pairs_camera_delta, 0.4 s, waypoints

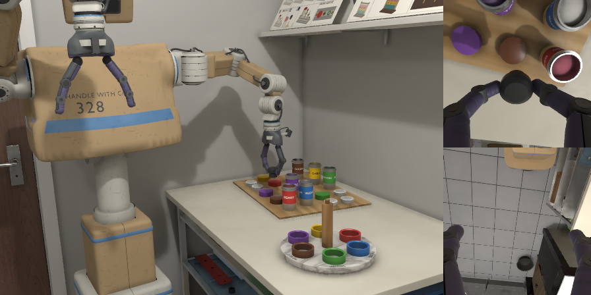R -260 -91 964, 4 98 21, 88 -13 46, 126, tips 0 -74 146, 0 74 147. L 184 80 1661, 5 98 22, 57 15 -81, 33, tips 0 24 145, 0 -25 146. Base. Camera 568, -4 -98 -21

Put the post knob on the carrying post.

R: position x=+0 y=+0 z=+0 rotation rx=+0.0 ry=+0.0 rz=-0.1 | L: position x=+34 y=+5 z=-146 rotation rx=+0.2 ry=+14.4 rz=+3.3 grip=-15 thumb thumb_x=+0 thumb_y=-28 thumb_z=-13 index index_x=+0 index_y=+42 index_z=-22 | base forward=+0 left=+0 turn_left=+0.0
